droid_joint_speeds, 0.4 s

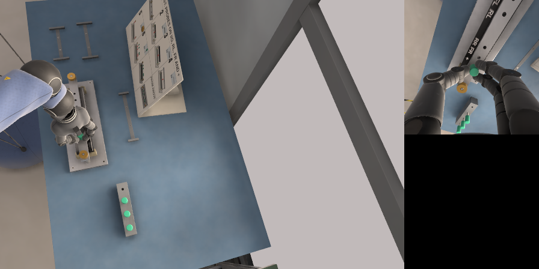R joints 127 54 -129 126 -72 12 114, 604 -340 966, -1 0 -100, 73 68 0, 6, tips 0 -14 176, 15 16 177, -15 13 177. Torso joints 650. Base. Camera 876 -682 2002, 13 36 -93, 99 6 16

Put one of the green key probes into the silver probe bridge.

[0.00, 0.00, 0.00, 0.00, 0.00, 0.00, 0.00, 0.94, 0.000, -0.028, 0.009, 0.000, 0.029, 0.009, 0.000, 0.020, 0.005, 0.000, 0.000, 0.000, 0.000]
